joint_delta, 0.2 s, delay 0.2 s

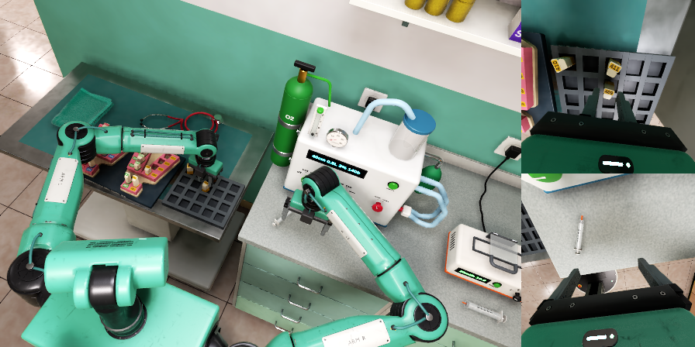R joints 105 55 -88 114 -77 100 -121, 512 -265 257, 0 0 -100, 0 -100 0, 110. L joints 90 28 -99 87 91 -81 54, 640 115 69, -1 0 -100, -9 -100 0, 33. Torso joints 529. Camera -79 -243 1248, 57 13 -81, 36 -93 11

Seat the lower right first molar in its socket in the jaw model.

L482496495493486514499500
